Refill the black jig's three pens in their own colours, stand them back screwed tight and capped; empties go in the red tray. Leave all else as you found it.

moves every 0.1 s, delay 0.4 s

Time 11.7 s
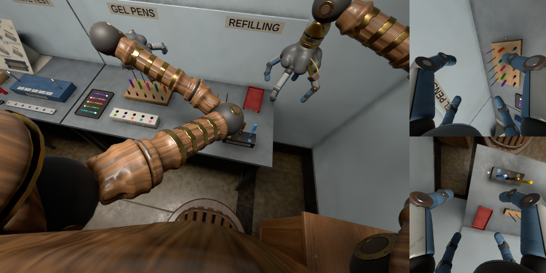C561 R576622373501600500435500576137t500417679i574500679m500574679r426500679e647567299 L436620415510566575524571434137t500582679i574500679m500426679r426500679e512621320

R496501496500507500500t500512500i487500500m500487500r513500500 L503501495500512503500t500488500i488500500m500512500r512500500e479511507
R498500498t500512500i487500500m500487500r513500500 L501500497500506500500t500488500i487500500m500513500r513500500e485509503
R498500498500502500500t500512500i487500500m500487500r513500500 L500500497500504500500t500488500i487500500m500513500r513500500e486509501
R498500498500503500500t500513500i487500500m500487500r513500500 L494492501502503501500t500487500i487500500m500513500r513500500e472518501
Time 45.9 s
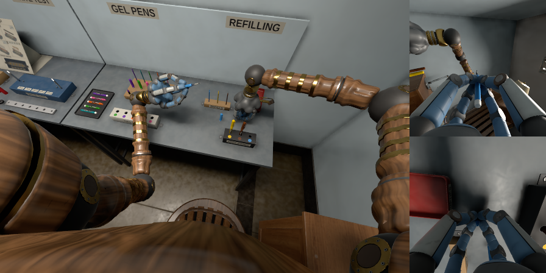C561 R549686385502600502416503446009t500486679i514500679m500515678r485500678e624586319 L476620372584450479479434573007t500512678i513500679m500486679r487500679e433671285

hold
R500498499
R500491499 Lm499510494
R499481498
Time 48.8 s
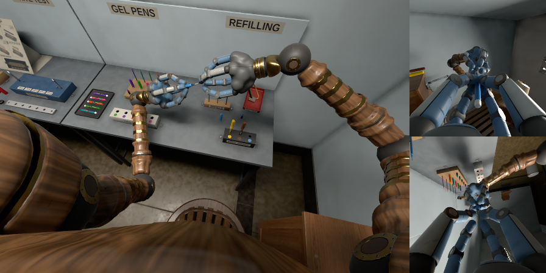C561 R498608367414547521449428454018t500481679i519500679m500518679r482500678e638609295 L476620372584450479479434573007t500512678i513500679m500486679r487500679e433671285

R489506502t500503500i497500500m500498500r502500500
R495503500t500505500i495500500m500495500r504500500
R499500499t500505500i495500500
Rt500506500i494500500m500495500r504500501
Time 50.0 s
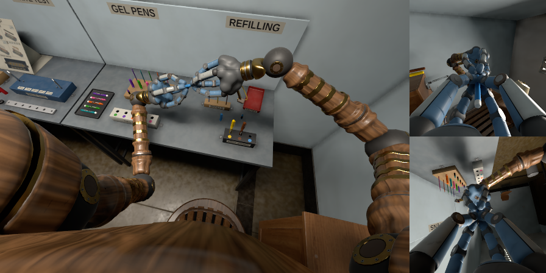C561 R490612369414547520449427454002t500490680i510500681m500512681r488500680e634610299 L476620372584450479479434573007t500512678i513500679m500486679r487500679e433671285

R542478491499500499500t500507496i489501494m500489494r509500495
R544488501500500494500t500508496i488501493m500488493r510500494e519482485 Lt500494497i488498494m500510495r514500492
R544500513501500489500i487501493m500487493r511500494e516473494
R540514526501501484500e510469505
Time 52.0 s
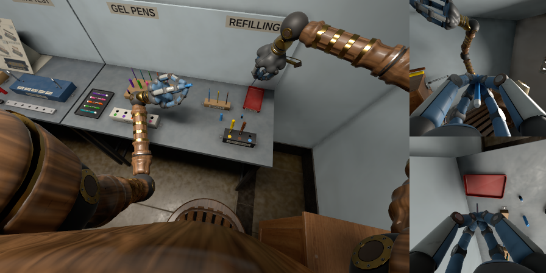C561 R569648421502595531410515458000t500491679i509500680m500511679r489500679e631569316 L476619372584450479479434573007t500512678i513500679m500486679r487500679e433671285

R499502498t500508496i487501492m501486492
Rt500505497i490501494m501490494r507501496
R500500499
hold
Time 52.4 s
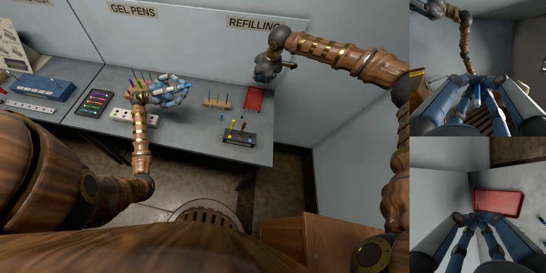C561 R573658425510594532412523459000t500491679i509500680m500511679r489500679e627572319 L476620372584450479479434573007t500512678i513500679m500486679r487500679e433671284

hold
R500506499
R499513498
R497518494
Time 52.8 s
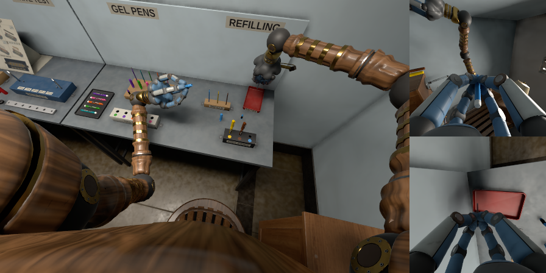C561 R573658425511594532412524459001t500491679i509500679m500511679r489500679e627573319 L476620372584450479479434573007t500512678i513500679m500486679r487500679e433671284

R496520489
R494519483
R493516479e504509495
R493518478e503508496
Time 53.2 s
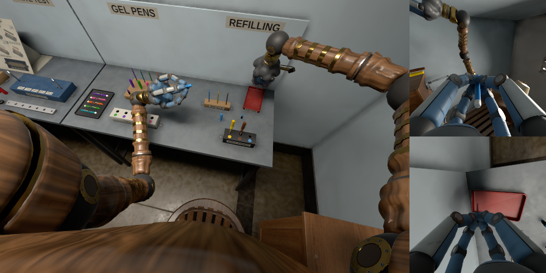C561 R573662425511594532412524459001t500491679i509500679m500511679r489500679e626576319 L476620372584450479479434573007t500512678i513500679m500486679r487500679e433671284

R494520480
R495522484t500505498m500488493r506499497
R496522487
R497520490
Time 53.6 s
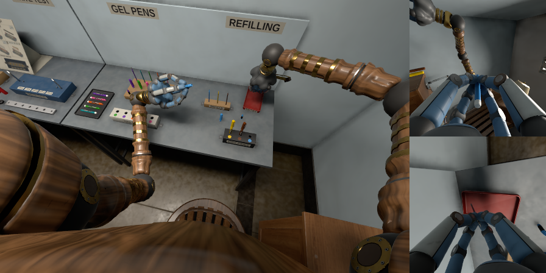C561 R570671418511594533412524460001t500491679i510500680m501512679r489501679e629580317 L476620372584450479479434573007t500512678i513500679m500486679r487500679e433671285

R498515493t500504498i490501494m499489494r505499497
R499507496t500501499i496500498m500496498r502500499
Rt500499500i500500499m500499500r500500499
Rt500499500i500500499m501500499r499500500
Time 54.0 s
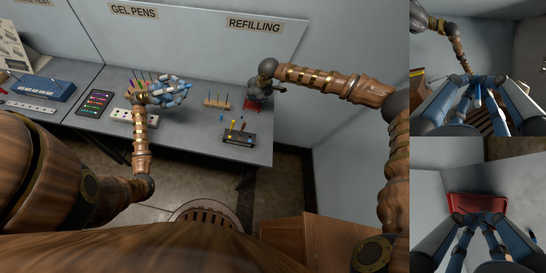C561 R568681411511594533412524460003t500491679i511500680m501514681r489501679e629586315 L476620372584450479479434573007t500512678i513500679m500486679r487500679e433671285

Rt500498500i501500499m501501499r498500500
R500499499t500498499i501500499r497500500
Rt500494499i505500499m500504499r494500500
Rt500491499i506500499m499506498r493499500
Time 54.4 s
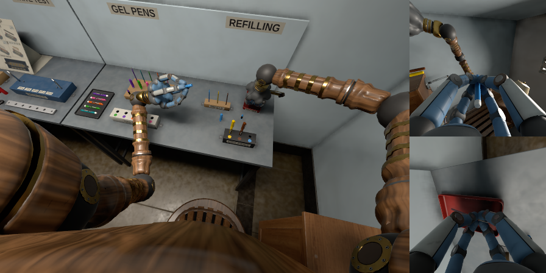C561 R568684410511594533412524460007t500489680i514500681m501516682r488501679e629587315 L476620372584450479479434573007t500512678i513500679m500486679r487500679e433671285

Rt500494500i504500499m499504498r496499500
Rm499500500
R500498499t500501501
R500491498m500498500
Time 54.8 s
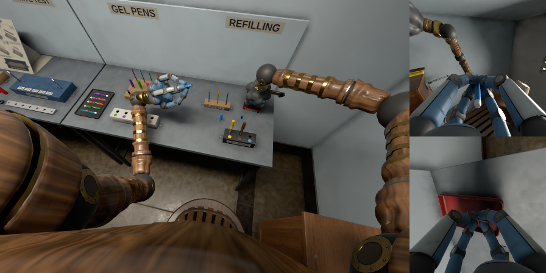C561 R568684410511594532412524460013t500485678i516500680m501518680r484501678e629587315 L476620372584450479479434573007t500512678i513500679m500486679r487500679e433671285

R499481498
R498464498e503479503
R494451498e502471505
R482448497497499500500e493472511 Li488500494
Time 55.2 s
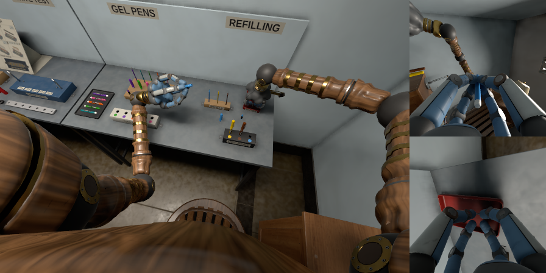C561 R568683410511594532412524459019t500481679i519500679m500520679r481500679e630586315 L476620372584450479479434573007t500512678i513500679m500486679r487500679e433671285

R467453498494498501500e481477519
R452466501492498502500e467485527
R443480502491498502500e457493531
R439489501491497502500e452498531
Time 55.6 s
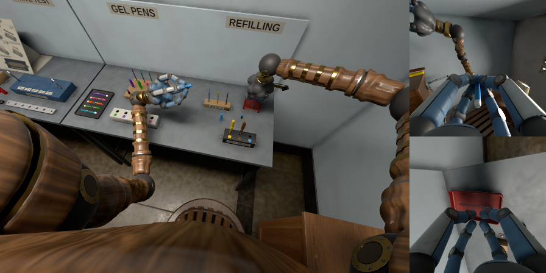C561 R564664409510594531412523459018t500482679i519500679m500519679r481500679e630575316 L476620372584450479479434573007t500512678i513500679m500486679r487500679e432671285

R438491501491497503500e449502529
R439491501491497503500e447503526
R440492501491497503500e445503523
R443493500491498503500e444503520
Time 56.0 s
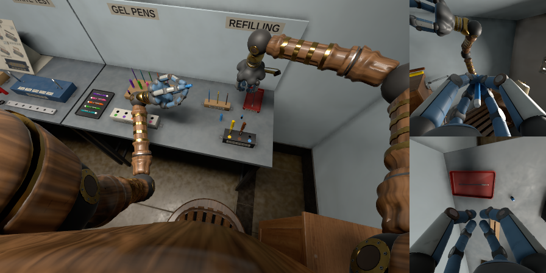C561 R544654409507598521413516454018t500482679i519500679m500519679r481500679e614570328 L476620372584450479479434573007t500512679i513500679m500486679r487500679e433671285

R448495500493498503500e448503516 Li487499493m501511494
R466503500496498502500
R484509500498499501500
R497507499
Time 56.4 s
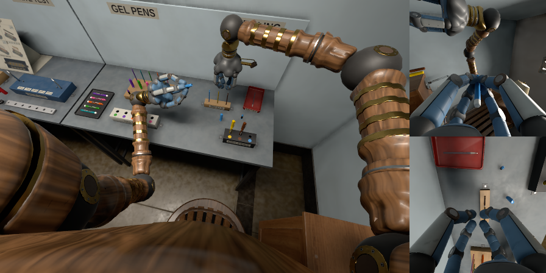C561 R517650410502600506414505449018t500482679i519500679m500519679r481500679e591570338 L476620372584450479479434573007t500512679i513500679m500486679r487500679e433671284

hold
hold
hold
R500504499
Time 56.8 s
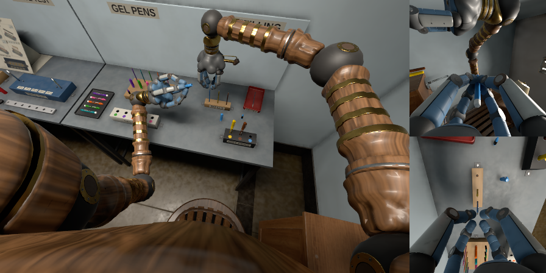C561 R504653410500600499415500447018t500482679i519500679m500519679r481500679e581573340 L476620372584450479479434573007t500512679i513500679m500486679r487500679e433671284

R500511499
R501518499
R501522499
R500519499
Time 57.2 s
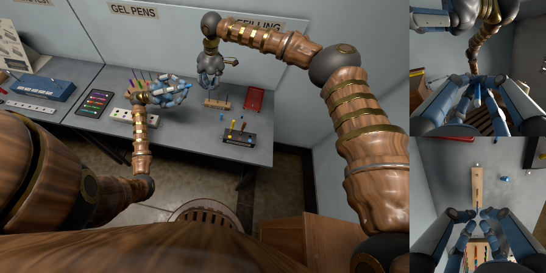C561 R504653410500600500415500447018t500482679i519500679m500519679r481500679e581573340 L476620372584450479479434573007t500512679i513500679m500486679r487500679e433671284

R500513499t500504499i497500500m500497500r502500500
R501506499t500506499i495500500m500495500r504500500
Rt500505500i495500500m500495500r504500500
Rt500504500i495500500m500494500r505500500
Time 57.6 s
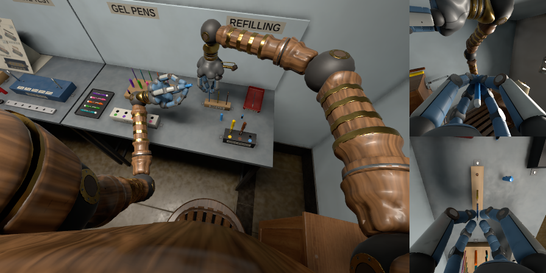C561 R503661410500600500415500447018t500482679i519500679m500519679r481500679e580578340 L476620372584450479479434573007t500512679i513500679m500486679r487500679e433671284

Rt500505500i494500500m500494500r505500500
Rt500505500i494500500m500494500r505500500
Rt500506500i493500499m500493499r506500500
Rt500501499i493500498m500498498r507500499 Li487498492m500511494
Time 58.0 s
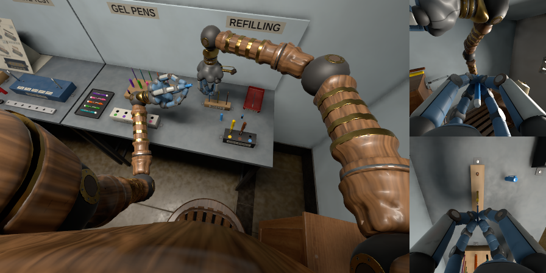C561 R503664410500600500415500447008t500487679i515500679m500514679r485500679e580580340 L476620372584450479479434573007t500512679i513500679m500486679r487500679e433671284

Rt500504497i493500496m500493496r505500497
Rt500507495i491500494m500488493r508500494
Rt500510494i487500492m500484491r512500492
Rm500485492
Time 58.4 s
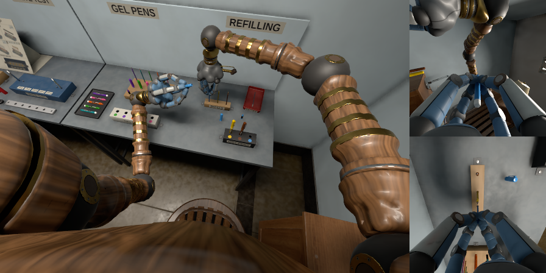C561 R503664410500600500415500447002t500490681i511500681m500512681r488500681e580579340 L476620372584450479479434573007t500512679i513500679m500486679r487500679e433671284

R501498499t500509495i488500493
R501490499e498494501
R501479498e501488501
R502463495501500503500e510483501
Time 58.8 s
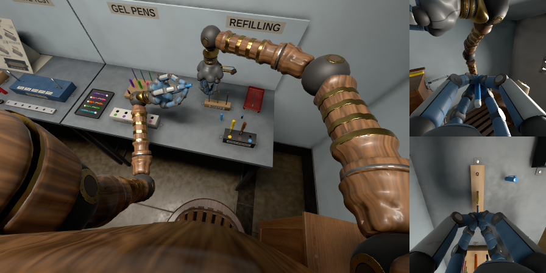C561 R503664410500600500415500447000t500491679i510500679m500510680r489500679e580579340 L476620372584450479479434573007t500512679i513500679m500486679r487500679e433671284

R504451489501501506500e525482496
R509448479502502512500e545488489
R512454469503503518500e561500480
R515457464504504522500e570510470
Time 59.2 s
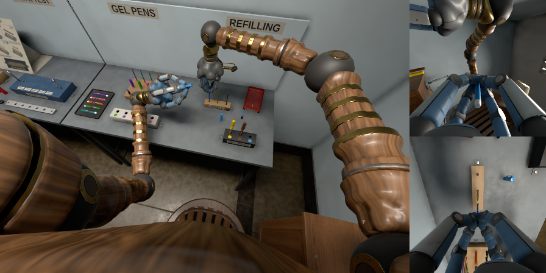C561 R503655409498600501415499447000t500491679i510500679m500510680r489500679e583574340 L476620372584450479479434573007t500512678i513500679m500486679r487500679e433671284

R516458460503504524500
R515458458503504526500
R515457457503504527500
R516456456502504528500e552542446
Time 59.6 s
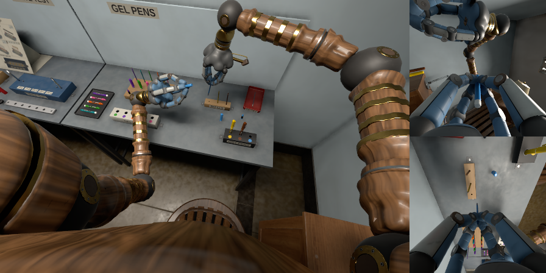C561 R507632396471595508416479451000t500491679i510500679m500510680r489500679e608572331 L476620372584450479479434573007t500512678i513500679m500486679r487500679e433671284

R515456455502504529500e543548442
R511459457502503528500e530554444
R505464460502502527500e516556449
R496476471501501521500
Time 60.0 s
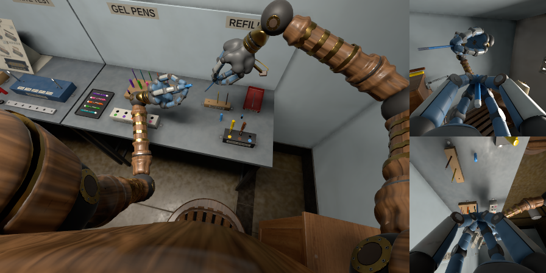C561 R512615380441579515425453454000t500491679i510500679m500510680r489500679e635586310 L476620372584450479479434573007t500512678i513500679m500486679r487500679e433671285

R487493487500500512500
R485503498
R491503500
R498500499500500501500
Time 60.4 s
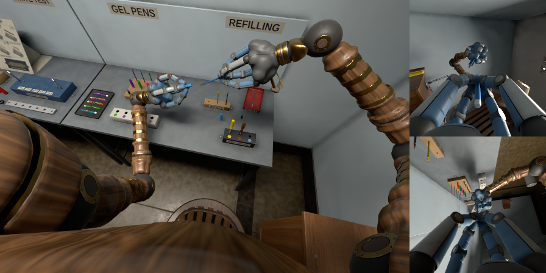C561 R513599364416551521446429454000t500491679i510500679m500510680r489500679e643607290 L476620372584451479479434572007t500512678i513500679m500486679r487500679e432671285

hold
hold
hold
R497501500500499501500
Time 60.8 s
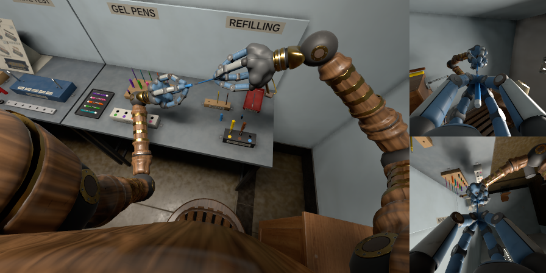C561 R510600364415549520448428454000t500491679i510500679m500510680r489500679e641611289 L476620372584450479479434573007t500512679i513500679m500486679r487500679e433671285

R495503501499498502500
R494503501
R494503501
R494503500
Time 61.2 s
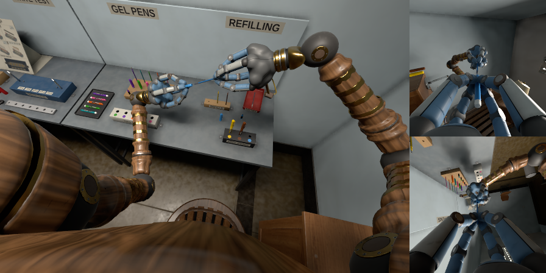C561 R509601364414548519449427454000t500491679i510500679m500510680r489500679e641612289 L476620372584450479479434573007t500512678i513500679m500486679r487500679e433671285

R494503499
Ri489499494r511500494
hold
hold
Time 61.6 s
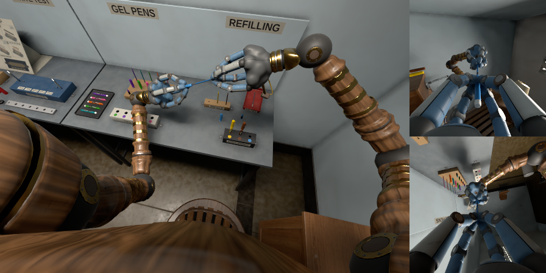C561 R507602365414547518450426454000t500491679i510500679m500510680r489500679e639614290 L476620372584450479479434573007t500512678i513500679m500486679r487500679e433671285

R495502501
R488505502m501485491
R481510503501499500500e491502510
R476513504
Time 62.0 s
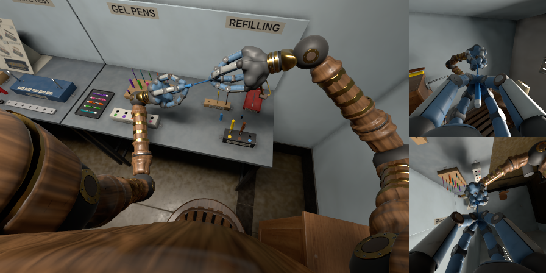C561 R506603365414547518450426454000t500491679i510500679m500510680r489500679e639614291 L476620372584450479479434573007t500512678i513500679m500486679r487500679e433671285

R473514505
R474514504
R480511503501500500500
R487507501t500507497i491500496m500489494r508500496
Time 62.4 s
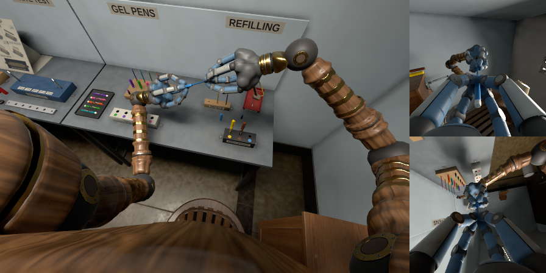C561 R499607367413547518451427453000t500491679i510500679m500510680r490500679e634615295 L476620372584450479479434573007t500512678i513500679m500486679r487500679e433671285

R494503500t500502499i497500499m500496498r503500499
Rt500499500i501500500m500501500r499500500
Ri501500499 Lm500512494
Rt500498499i502500499m500502499r498500499
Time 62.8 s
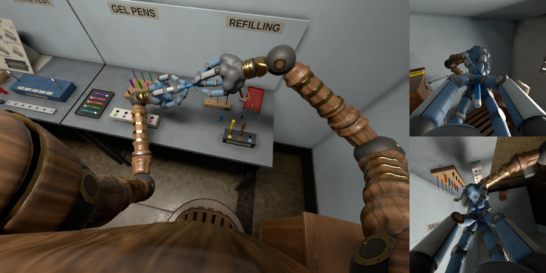C561 R490612369413547517451427452000t500490680i510500680m500510680r489500679e629617299 L476620372584450479479434573007t500512679i513500679m500486679r487500679e433671285

Rt500498499i502500499m500502499r498500499
Rt500494500i506500500m500506500r495500500 Li488499493r513500492
Rt500493500i507500500m500507500r494500500
Rt500495500
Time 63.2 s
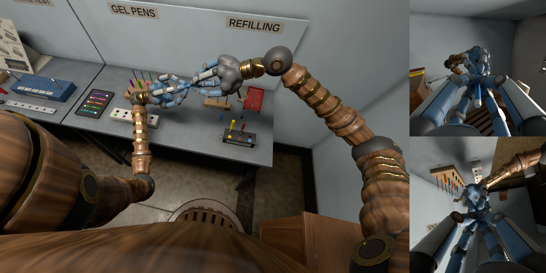C561 R489612369413547518451427452004t500488680i512500680m500512680r488500679e628618299 L476620372584450479479434573007t500512679i513500679m500486679r487500679e433671285

hold
R501499498m500501500
R507496497e505496498
R515491496e511494494
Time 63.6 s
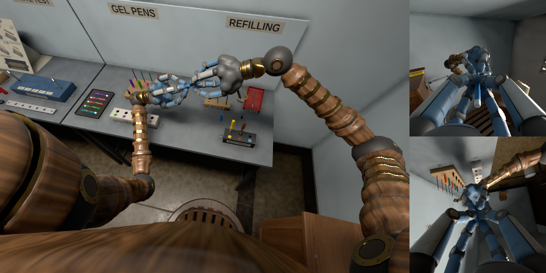C561 R489612369413547518451427453017t500481679i518500679m500518679r482500679e629618299 L476620372584450479479434573007t500512679i513500679m500486679r487500679e433671285

R529486494498501499500e517492488
R540485493492504498500t500499500i501500500m500501500r499500500e522488484
R539500498479512496500e520481490
R531519505467520494500r499500500e515476500
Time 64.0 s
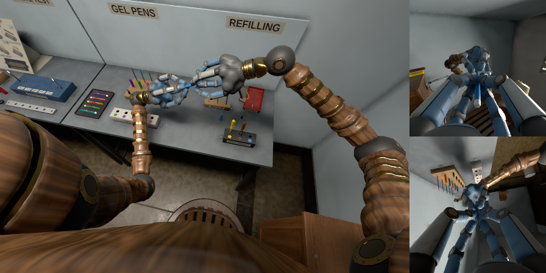C561 R493611368413547518451427453019t500481679i519500679m500519679r481500679e631616298 L476620372584450479479434573007t500512679i513500679m500486679r487500679e433671285

R525528509462525492500r499500500e510473507
R522530509463527491500e506472511
R521530509465529490500
R522531508467532490500
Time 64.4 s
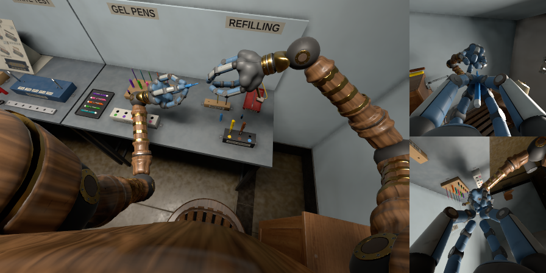C561 R508612368419557517441421486020t500480679i520500679m500520679r480500679e639609294 L476620372584450479479434573007t500512679i513500679m500486679r487500679e432671285

R522530509469534490500
R521531509471535489500e496477516
R521530509473537488500e495476517
R521530509475539488500e493481516
